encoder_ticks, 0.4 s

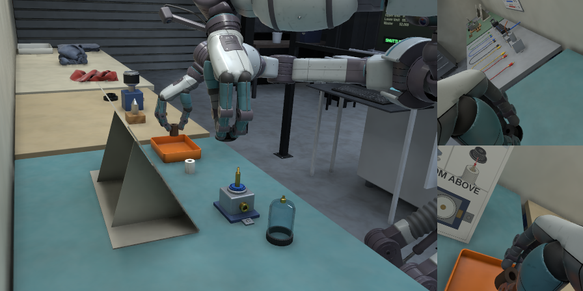R joints 117 45 -72 91 58 -74 45, 908 -230 900, 0 0 -100, 100 0 0, 21, tips 22 37 153, 34 77 154, 9 78 155. L joints 163 31 -129 73 97 -109 129, 846 368 1082, 0 0 -100, 24 -97 0, 15, tips 20 -40 153, 33 -74 154, 8 -79 153. Torso joints 282. Camera 966 1044 1293, -15 -93 -34, -99 15 4
3375,2564,1226,3085,2704,1203,2562,21,22,37,153,34,77,154,9,78,155,3903,2404,578,2874,3148,809,3515,15,20,-40,153,33,-74,154,8,-79,153,282

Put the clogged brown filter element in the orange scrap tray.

3368,2566,1226,3086,2698,1210,2563,6,23,50,150,33,71,152,8,72,152,3903,2404,578,2873,3148,809,3515,0,21,-50,150,32,-68,152,8,-74,151,282
